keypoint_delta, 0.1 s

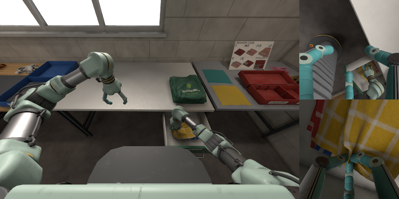R 209 804 380, 6 100 0, 0 0 -100, 2, tips 0 -8 145, 8 5 144, -9 5 144. L -183 437 383, 3 100 9, 0 -9 100, 73, tips 0 45 147, 39 -22 147, -39 -22 147. Base. Head 0 49. Camera 1507, 0 75 66, 100 0 0

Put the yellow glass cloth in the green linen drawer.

R500499505499501505500501496t500514491i481488486m518489487 L500500500500499505500500496t500501500i500500500m500500500
